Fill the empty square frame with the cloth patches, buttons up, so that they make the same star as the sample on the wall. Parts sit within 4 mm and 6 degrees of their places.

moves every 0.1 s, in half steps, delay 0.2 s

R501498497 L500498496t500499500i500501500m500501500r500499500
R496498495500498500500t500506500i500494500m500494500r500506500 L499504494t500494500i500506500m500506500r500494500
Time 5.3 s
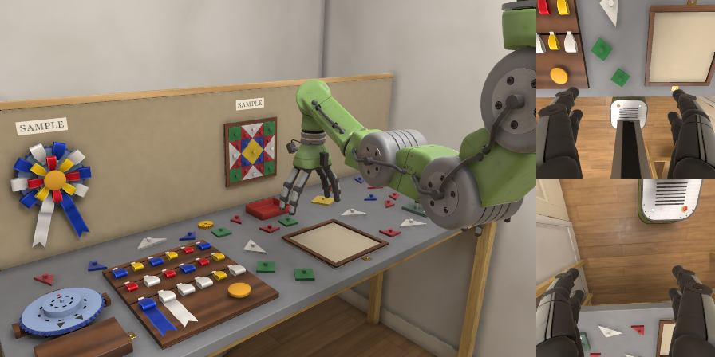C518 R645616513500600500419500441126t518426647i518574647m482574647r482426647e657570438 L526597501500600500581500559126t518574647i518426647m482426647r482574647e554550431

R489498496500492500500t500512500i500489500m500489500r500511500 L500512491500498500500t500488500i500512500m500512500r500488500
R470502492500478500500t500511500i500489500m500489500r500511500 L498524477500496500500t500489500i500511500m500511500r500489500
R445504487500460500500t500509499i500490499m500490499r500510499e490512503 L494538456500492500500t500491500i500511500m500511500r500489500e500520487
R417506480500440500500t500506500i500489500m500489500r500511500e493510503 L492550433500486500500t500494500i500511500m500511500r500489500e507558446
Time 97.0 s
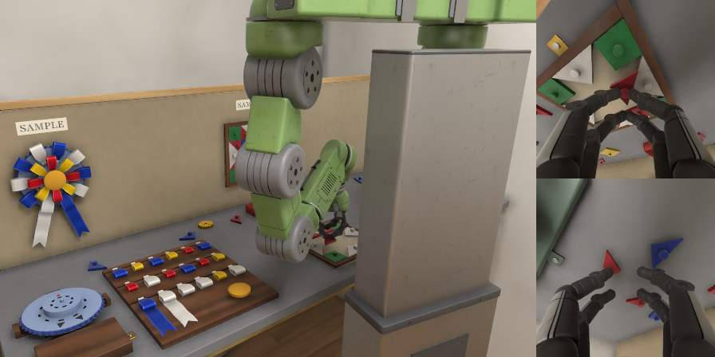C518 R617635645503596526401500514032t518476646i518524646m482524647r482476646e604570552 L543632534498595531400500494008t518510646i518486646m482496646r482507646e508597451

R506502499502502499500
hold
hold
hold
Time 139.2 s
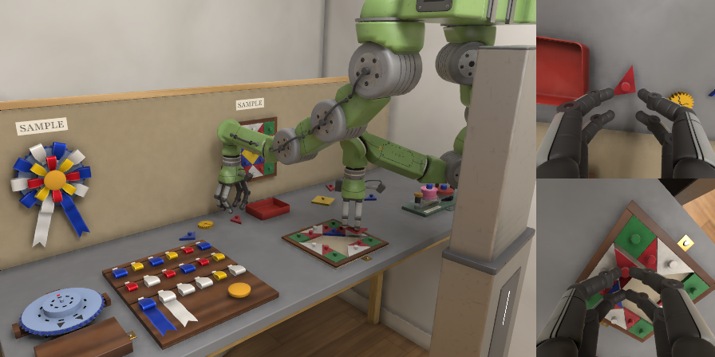C518 R562634549500600500480500402008t518488646i518512646m482505645r482494645e637590548 L470636589500600500429500429032t518524646i518476646m482476646r482524647e519568529

R500524500 L503526496t500496500r500495500
R500522500 L503518496t500496500i500505500m500505500r500495500
R502518499 L501510497t500496500i500505500m500505500r500495500
R504514498 Lt500496500i500505500m500505500r500495500
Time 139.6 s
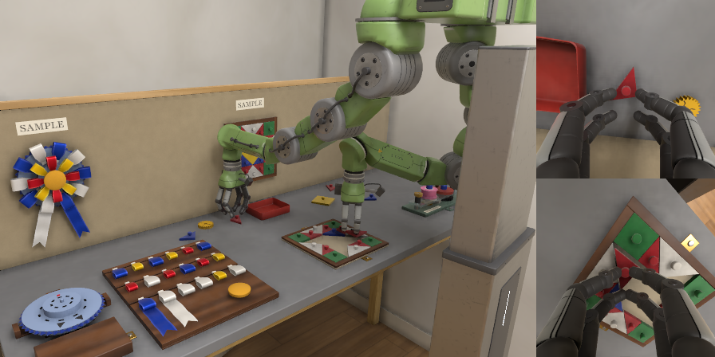C518 R562637549500600500480500402008t518488646i518512646m482505645r482494645e637591548 L470641589500600500429500429024t518520646i518480646m482480646r482519647e518568530

R506508499 Lt500496500i500505500m500505500r500495500
R511504499 Lt500496500i500505500m500505500r500495500
R512502501 L502498499t500496500i500505500m500505500r500495500
R509500500 Lt500501500i500500499m500505500r500495500
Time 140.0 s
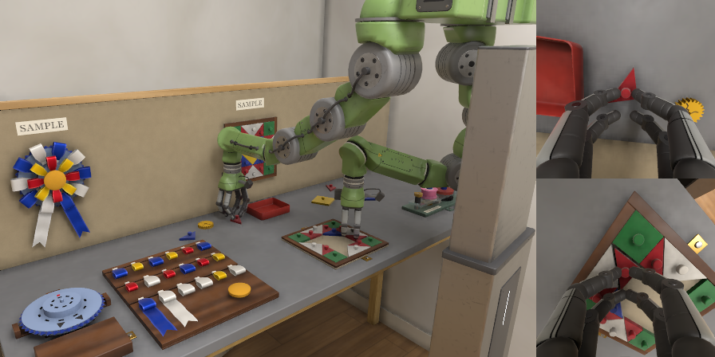C518 R562641549500600500480500402008t518488646i518512646m482505645r482494645e638592548 L470642589500600500429500429013t518515646i518486646m482486647r482514647e518568530

Lm500505500r500495500
Lm500505500r500495500
Lt500497499i500503499m500502498r500497498
Lt500493498i500510497m500508496r500492496
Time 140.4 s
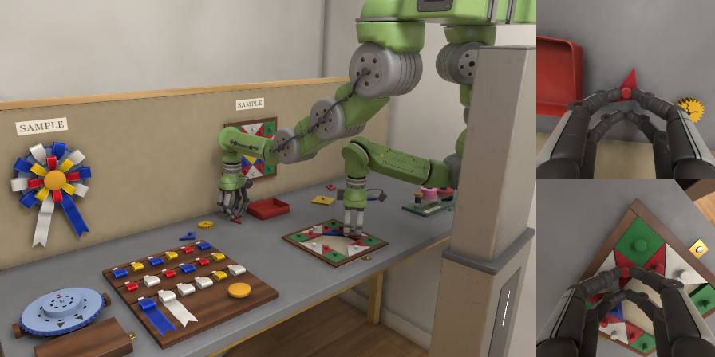C518 R564641549500600500480500402008t518488646i518512646m482505645r482494645e640592547 L470642589500600500429500429012t518515647i518487646m482492647r482508647e518568530

Lt500489496i500516494m500513493r500486493
Lt500489495i500516493m500515492r500485492
R502500499 Lm500514493
Lr500486493
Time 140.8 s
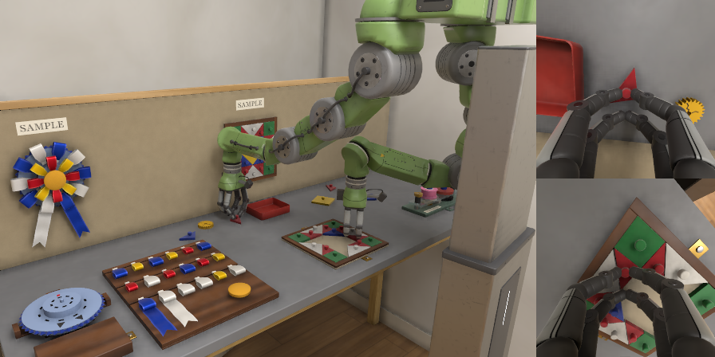C518 R564641549500600500480500402008t518488646i518512646m482505645r482494645e640592547 L470642589500600500429500429009t518513646i518489646m482494646r482505646e518568530

hold
hold
Rt500505498i500491497m500493497r500507497 L504488498
Rt500499500i500499500m500499500r500501500 L505476496500502500500
Ri500501500m500501500r500499500 L514466491500510500500
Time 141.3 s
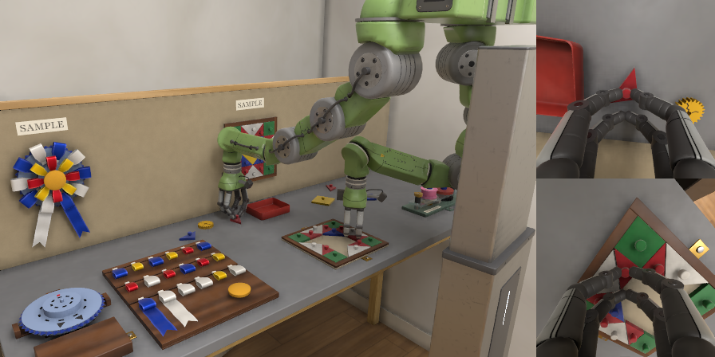C518 R564641549500600500480500402008t518488646i518512646m482505645r482494645e640592547 L470642589500600500429500429008t518513646i518489646m482494645r482505645e518568530

Rt500499500i500502500m500501500r500498500 L525458483500520500500
Rt500498500i500502500m500502500 L545456474500534500500
Rt500497500i500503500m500502500r500498500 L562460463499548498500
Rt500491500i500509500m500512500r500488500 L579470453497562499500
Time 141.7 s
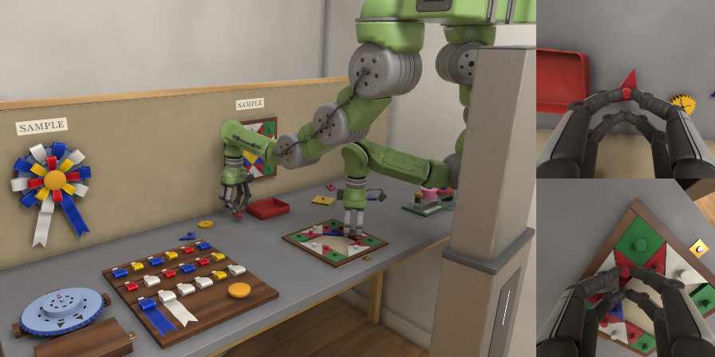C518 R564641549500600500480500402012t518486647i518514647m482507646r482492646e640592547 L473636588499600500424500435008t518513646i518489646m482494645r482505645e521572527

R502498499t500490500i500512500m500515501r500485501 L589480446498570501500
R502488499i500509500 L594492441499574498500
R501476502t500498500i500504500 L597500438497576499500
R496462515501504502500i500499500m500503500r500497500 L598506437497576499500
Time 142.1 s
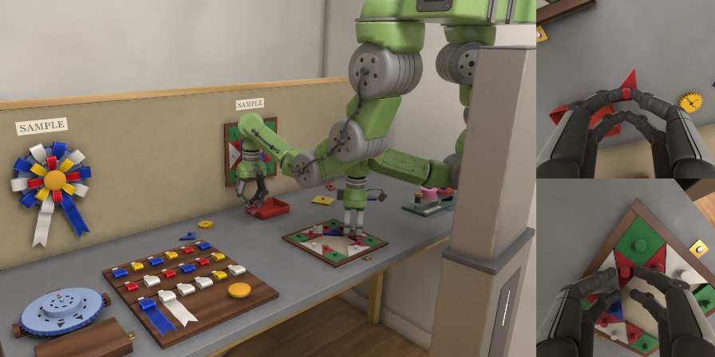C518 R564641549500600500480500402027t518478647i518521647m482516646r482483646e640592547 L488629578499600501404499473008t518513646i518489646m482494645r482505645e533582516

R491454533501506502500i500499500m500502500 L598510435497576499500
R485456561501510502500 L597512433497578499500
R481464585502516504500 L596512432497576499500
R480476601503518505500 L590512434496572497500
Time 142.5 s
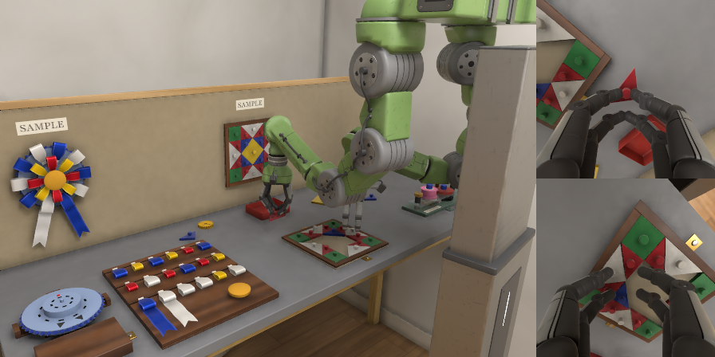C518 R563633553499600500477500403032t518476647i518524647m482523647r482477647e638590547 L509629565499600501404499529008t518513646i518489646m482494645r482505645e547588500

R481490609503520505500 L585512437496568497500
R487498611505520506500 L571512446499558498500e534488428
R492498613505520506500 L555510458499546498500
R496498611505520506500 L533508473499530498500
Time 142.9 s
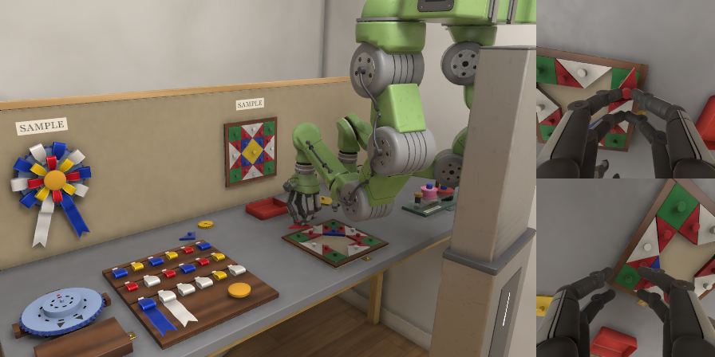C518 R559628574496600500465499406032t518476647i518524647m482524647r482476647e630589548 L529632551499600500433500574008t518513646i518489646m482494645r482505645e558590482

R499500609505520506500 L517506485500514500500
R503498607505520506500
R507498607507520505500
R513500605507520505500 L502500499499500498500
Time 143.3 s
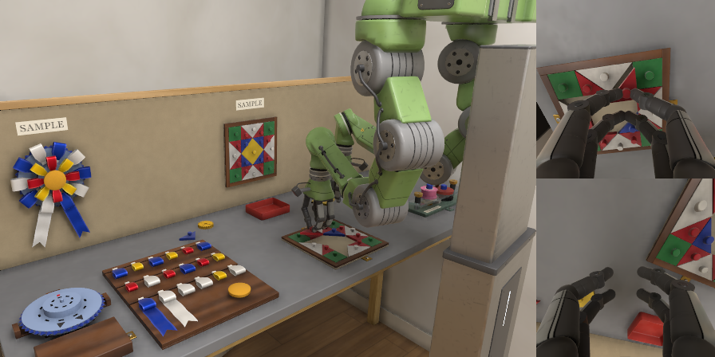C518 R558628599491600504451499413032t518476647i518524647m482524647r482476647e622589553 L537633544500600500453500588008t518513646i518489646m482494645r482505645e562588473

R516500603504522505500
R523502602504522505500
R525502601507520505500
R531506601507520505500
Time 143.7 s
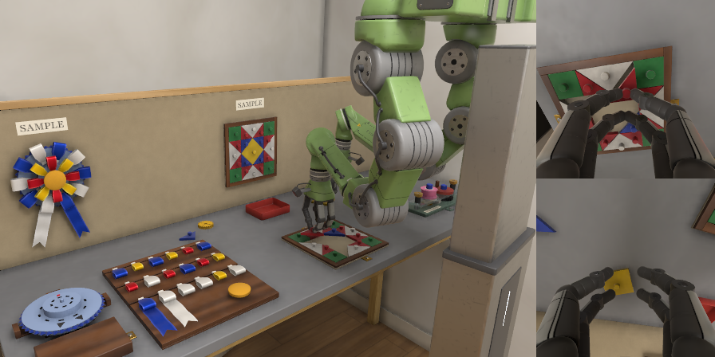C518 R560628622489599508438499421032t518476647i518524647m482524647r482476647e617588562 L537634544500600500453500588008t518513646i518489646m482494645r482505645e562588473

R534506599507520505500
R538508597506520504500
R542508597506520504500
R547510597509522505500
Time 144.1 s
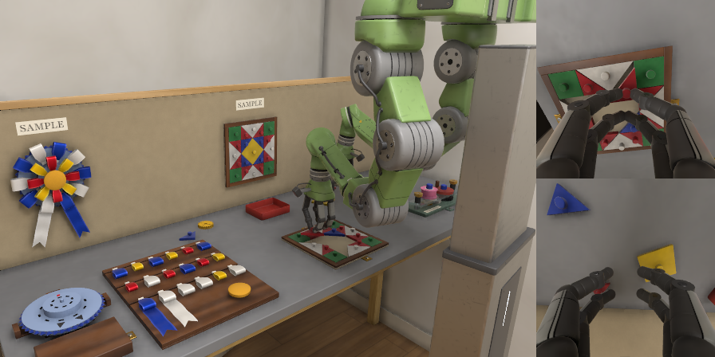C518 R567629645486598513427499431032t518476647i518524647m482524647r482476647e614587573 L537634544500600500453500588008t518513646i518489646m482494645r482505645e562588473

R551510596509522505500
R556508593508520503500
R560508591508520503500
R561508590506520504500
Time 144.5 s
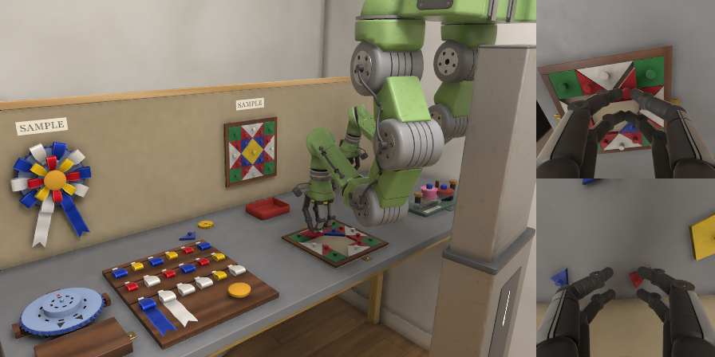C518 R577632666486597519417500444032t518476647i518524647m482524647r482476647e615584584 L537634544500600500453500588008t518513646i518489646m482494645r482505645e562588473

R562508588506520504500
R558506574508518503500
R547504555507514501500
R529502533504508500500
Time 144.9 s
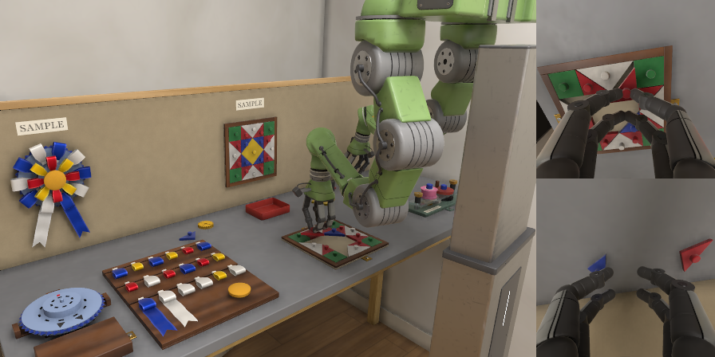C518 R590634687487596525410499456032t518476647i518524647m482524647r482476647e617579596 L537634544500600500453500588008t518513646i518489646m482494645r482505645e562588473

R513500514503504501500
R505500502
hold
hold
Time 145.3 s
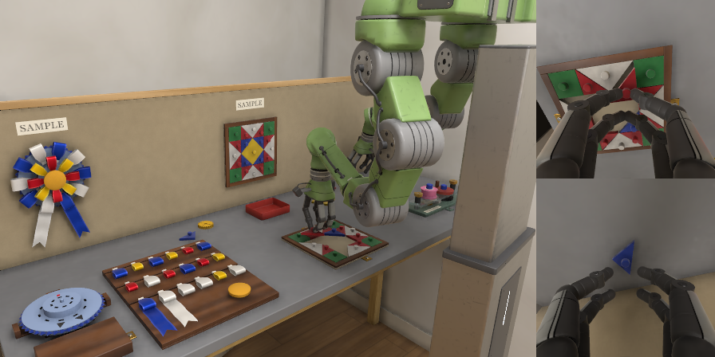C518 R598635696488595528407500463032t518476647i518524647m482524647r482476647e620576602 L537634544500600500453500588008t518513646i518489646m482494645r482505645e562588473

hold
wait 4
R498496496
hold
R498496496
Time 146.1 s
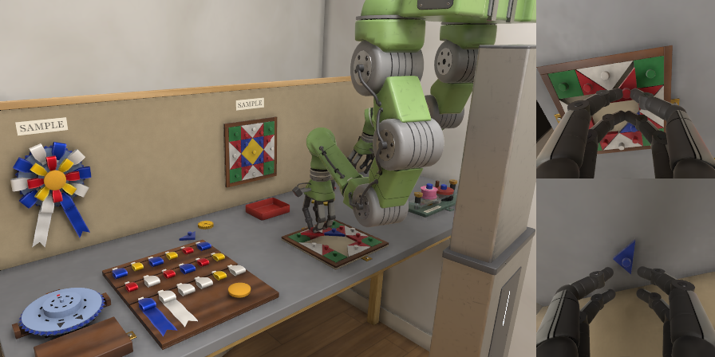C518 R598635696488595529407500463032t518476647i518524647m482524647r482476647e620576602 L537634544500600500453500588008t518513646i518489646m482494645r482505645e562588473

hold
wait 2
R499512498t500505500i500495500m500495500r500505500 L503510496
R497526499 L505522496501500502500
R497526499t500505500i500495500m500495500r500505500 L503526496
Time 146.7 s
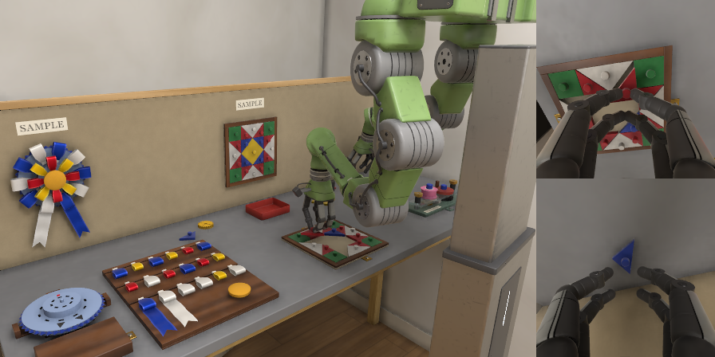C518 R598634696488595529407500463032t518476647i518524647m482524647r482476647e620576602 L537634544500600500453500588008t518513646i518489646m482494645r482505645e562588473

R499520498t500505500i500495500m500495500r500505500 L501522497
R501508497t500505500i500495500m500495500r500505500 L499518498t500490496i500516493
R500502496t500505500i500495500m500495500r500505500 L498514496
Rt500505500i500495500m500495500r500505500 L495508494
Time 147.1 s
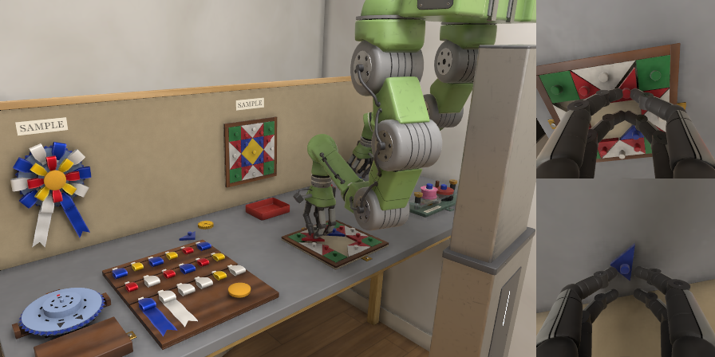C518 R597640696488595529407500463020t518482647i518519647m482518647r482482647e619576602 L538639544499600500453500588008t518513646i518489646m482494645r482505645e562590472

Rt500505500i500495500m500495500r500505500 L492504493
Rt500501500i500499500m500495500r500505500 L490502494
Rm500495500r500505500 L491500495
Rt500499499i500500499m500495500r500505500
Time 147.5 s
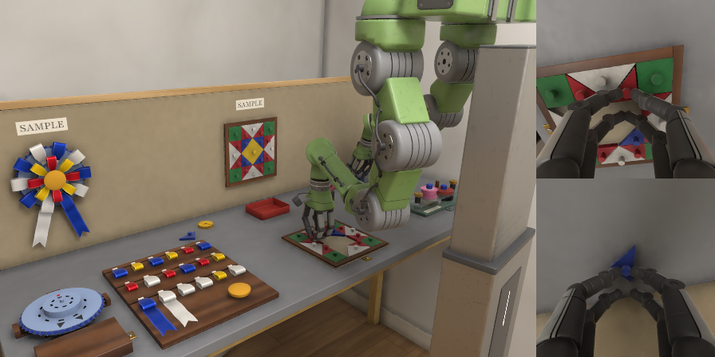C518 R597640696488595529407500463011t518488647i518514647m482512647r482488647e619576602 L537641543500600500453500588008t518513646i518489646m482494645r482505645e562590472

Rm500494500r500505500
Rt500506498i500492497m500495497r500505497
Rt500510497i500486495m500489494r500511494
Rt500513495i500482492m500485491r500515491
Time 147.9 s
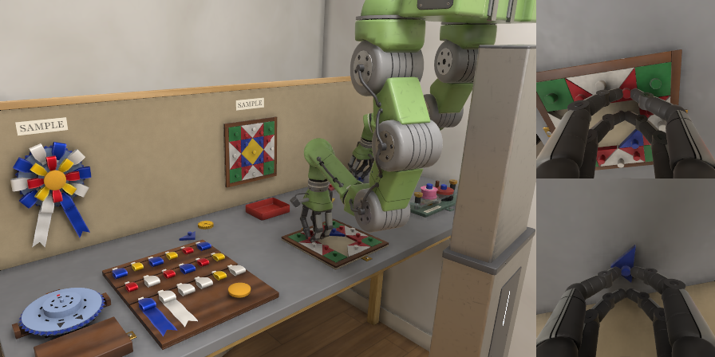C518 R597641696488595529407500463012t518487646i518515647m482507647r482493647e619576602 L535641543500600500453500588008t518513646i518489646m482494645r482505645e562590472

Ri500482493r500514493
hold
L499500498
Rm500487493
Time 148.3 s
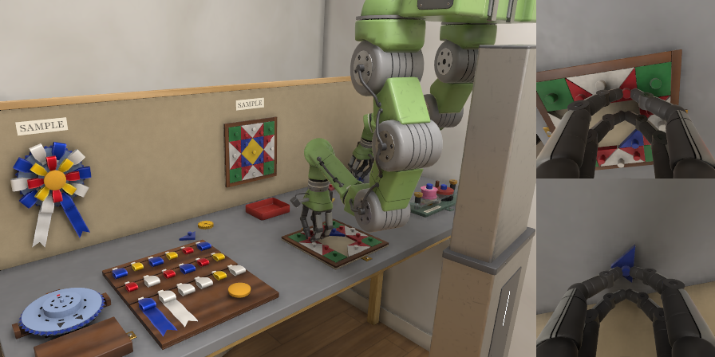C518 R597641696488595529407500463008t518489646i518513646m482505645r482495645e619576602 L535641543500600500453500588008t518513646i518489646m482494645r482505645e562590472

hold
R501496497 Lt500492497i500512495m500511495r500490495
R501486497 Lt500497499i500504498m500504498r500496498
R497472495 Lt500501500i500499500m500499500r500501500
R487458482500502500500 Lt500501500i500499500r500501500
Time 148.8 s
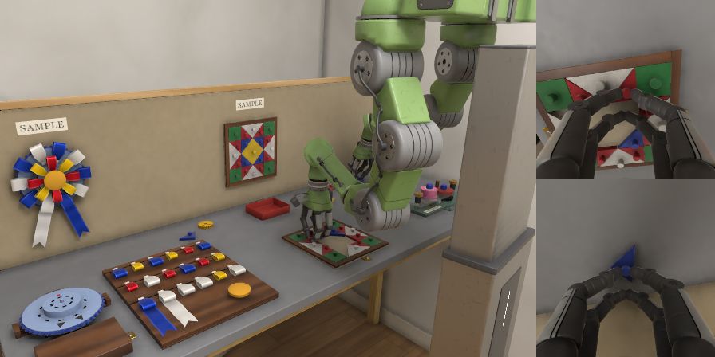C518 R597641696488595529407500463008t518489646i518513646m482505645r482495645e619576602 L535641543500600500453500588008t518513646i518489646m482494645r482505645e562590472

R475450467 Lt500502500i500499500m500498500r500501500
R456450446500504500500 Lt500502500i500498500m500498500r500502500
R442458426499506498500 Lt500506500i500494500m500493500r500507500
R435476411499508498500 Lt500505500m500490500r500511500
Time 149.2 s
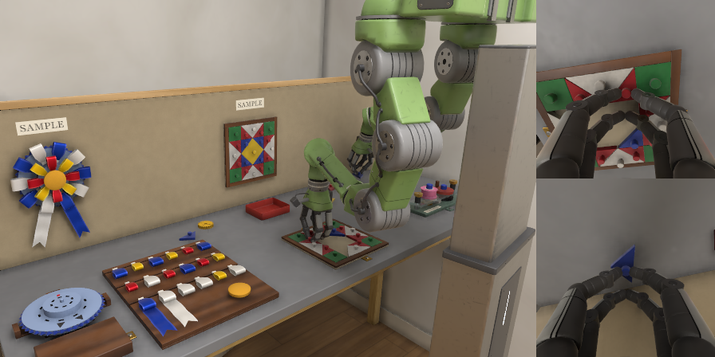C518 R595633693489595529407500464008t518489646i518513646m482505645r482495645e618578599 L535641543499600500453500588012t518515646i518487646m482492646r482507646e562590472

R433490403500508500500 L500498496t500502500
R437498402500508500500 L499488498m500494501r500507501
R441500402498510501500 L497474499500496500500
R447500399498510501500 L486460502500484500500
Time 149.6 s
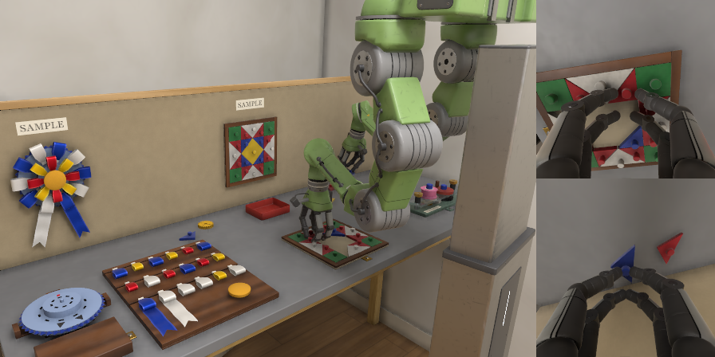C518 R581627675491595530405501469008t518489646i518513646m482505645r482495645e615584586 L535641543500600500453500588023t518520646i518481646m482484646r482516646e562590472

R450502397498508501500 L468452507500470500500
R455502397500508500500 L442454513500446500500
R457500397499508498500 L418466515500424500500
R460500395497508499500 L401482517500412500500
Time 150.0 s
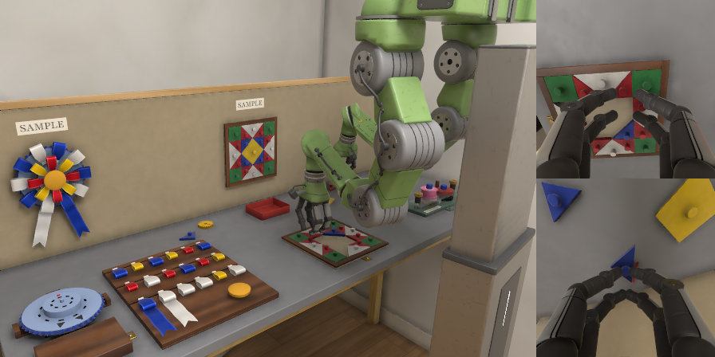C518 R569627654492595531403500475008t518489646i518513646m482505645r482495645e614588572 L532633544500600500443500582023t518519646i518481646m482481646r482519647e561588475

R467502396498508501500 L395492517500406500500
R471502394498508501500 L394498516500404500500
R476502391498508501500 L394498511499404503500
R481504391498508501500 L394498507499404503500
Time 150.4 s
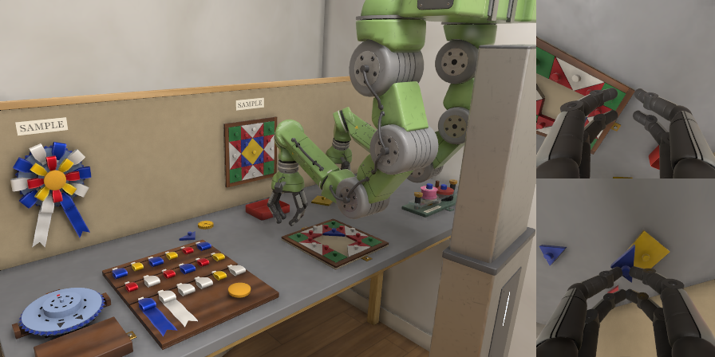C518 R561627631495595531402501482008t518489646i518513646m482505645r482495645e617591561 L511629548501600500405501532023t518519646i518481646m482481646r482519647e553588487

R485506392500508500500 L396498506501404502500
R489508390499508498500 L395498504501404502500
R493508388497508499500 L396498501499404503500
R497508388498508501500 L399498502499404503500
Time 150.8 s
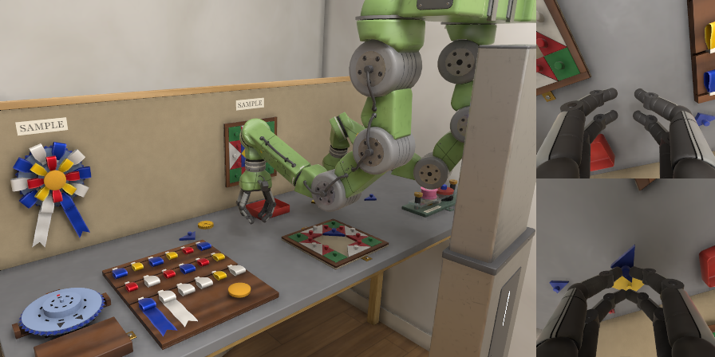C518 R556628608496595532401500488008t518489646i518513646m482505645r482495645e622592552 L488629550501600500408501460023t518519646i518481646m482481646r482519647e540587498

R503510387498508501500 L402498499502404504500
R509510385498508501500 L405498497502404504500
R512508383497508499500 L407500496501404502500
R515508384497510499500 L410508497501404502500
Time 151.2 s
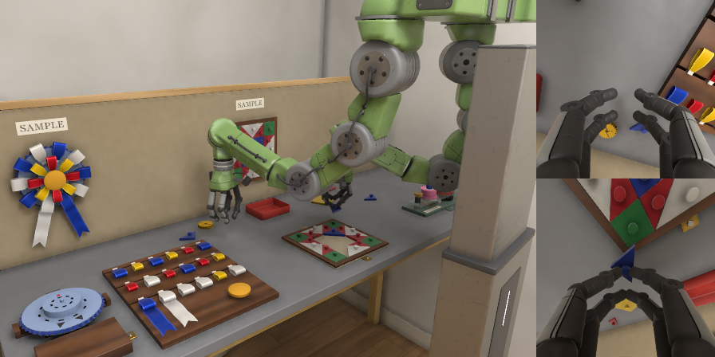C518 R555629584498595532400500494008t518489646i518513646m482505645r482495645e628593548 L465629551501600500459500409023t518519646i518481646m482481646r482519647e524583505

R518510389497508499500 L415516499499408503500
R519508402498506501500 L428524499500420504500
R519506420498506501500 L445528500502434504500
R513504449499504498500e496488500 L470524501502458504500e480482505
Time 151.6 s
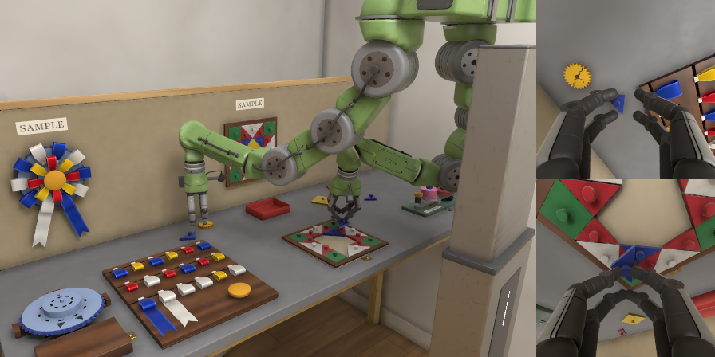C518 R558631559500595531400500500008t518489646i518513646m482505645r482495645e631593548 L444631550501600499530499405023t518519646i518481646m482481646r482519647e509573510

R508502474e497488499 L487516502502480504500
R506500490e500496500 L499508503501494502500
Re500498500 L502500504
hold
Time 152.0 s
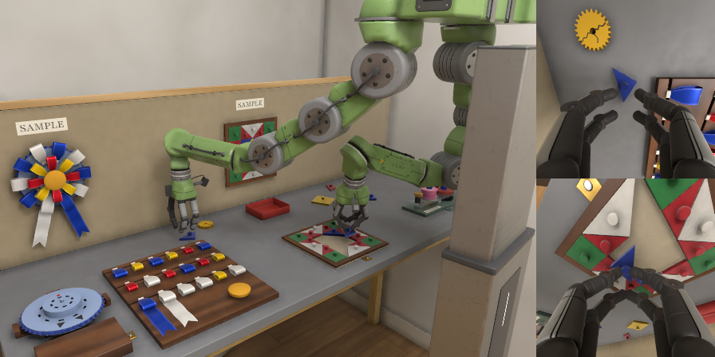C518 R560632547502595532400501503008t518489646i518513646m482505645r482495645e631591548 L436636550500600500561499420023t518519646i518481646m482481647r482519647e502568511

R502500499498500501500
hold
hold
hold
